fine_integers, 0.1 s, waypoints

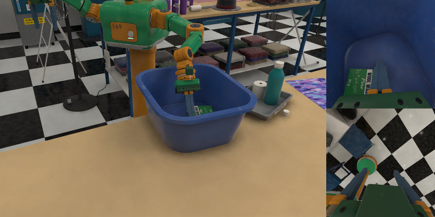R 346 -252 239, 0 0 -100, 0 -100 0, 80. L 532 429 29, 54 30 -79, 48 -88 -1, 0. Camera 1315 581 553, -81 -26 -52, -31 95 1
34615,-25170,23851,31411,-1,-46,8000,53236,42893,2924,-27351,-6944,-9412,0

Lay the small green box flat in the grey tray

34592,-25088,23864,31416,-9,-12,8000,50152,39820,3024,-28244,-7199,-7594,35
